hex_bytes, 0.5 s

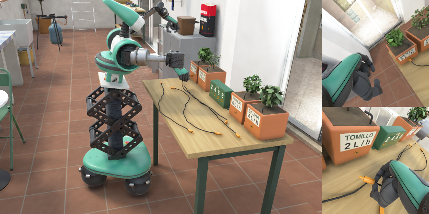R 180 702 1966, 14 98 14, 70 0 -71, 0, tips 17 36 106, 19 52 108, 7 46 62, -10 43 55, -22 42 50. L 97 406 2246, 0 100 0, -97 0 -26, 12, tips 17 -28 107, 18 -66 108, 6 -44 74, -10 -40 67, -22 -39 60. Base. Camera 758, 1 42 91, 100 -1 0

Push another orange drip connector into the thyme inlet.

6E981379070D7EBC76FF77FE81B7EC7FF7ED7E680080080080680E7F88087FB80E800800800800800800DFE800800800800800800800800800800800800800800800800800800
